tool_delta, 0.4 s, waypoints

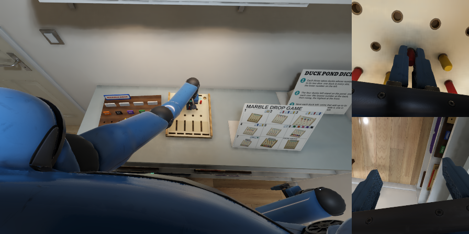R 480 749 -1, 0 100 0, -31 0 95, 94. L 91 811 545, 0 100 0, -100 0 4, 12. Base. Camera 877, 0 86 50, 100 0 0

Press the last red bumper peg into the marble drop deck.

R499502500500500500500 L501501505500500500488 B500500500
